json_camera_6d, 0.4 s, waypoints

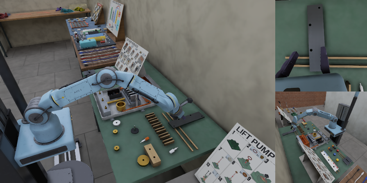R 265 150 1016, 57 49 66, 52 40 -75, 66. Base. Camera 772, -3 -82 -57
{"arm": {"position": [0.265, 0.150, 1.016], "rotation": [0.633, -0.774, 0.030, 0.524, 0.399, -0.753], "gripper": 0.066}, "base": [0.000, 0.000, 0.000]}

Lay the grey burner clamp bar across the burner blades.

{"arm": {"position": [0.284, 0.164, 1.019], "rotation": [0.674, -0.732, -0.097, 0.436, 0.501, -0.747], "gripper": 0.066}, "base": [0.000, 0.000, 0.000]}
